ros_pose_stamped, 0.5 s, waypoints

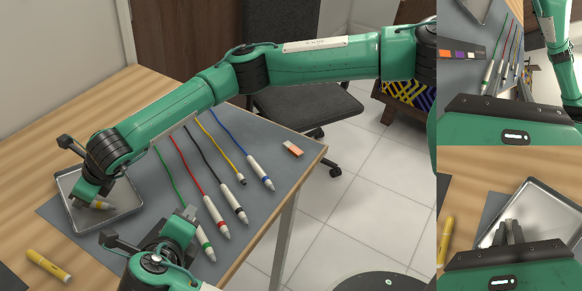R 839 -372 21, 46 -26 -85, -50 -86 -1, 17. L 632 -161 128, -43 -78 -46, -56 -17 81, 38. Camera 703 289 737, -21 -70 -68, -96 30 0
right_pose: {position: {x: 0.8388, y: -0.3715, z: 0.0212}, orientation: {x: 0.928, y: -0.252, z: 0.266, w: 0.068}}
right_gripper: {position: 0.0165}
left_pose: {position: {x: 0.6320, y: -0.1613, z: 0.1276}, orientation: {x: 0.763, y: -0.381, z: -0.023, w: 0.521}}
left_gripper: {position: 0.0377}

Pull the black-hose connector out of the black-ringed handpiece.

right_pose: {position: {x: 0.8376, y: -0.3710, z: 0.0249}, orientation: {x: 0.928, y: -0.251, z: 0.266, w: 0.068}}
right_gripper: {position: 0.0345}
left_pose: {position: {x: 0.6319, y: -0.1616, z: 0.1279}, orientation: {x: 0.766, y: -0.381, z: -0.018, w: 0.517}}
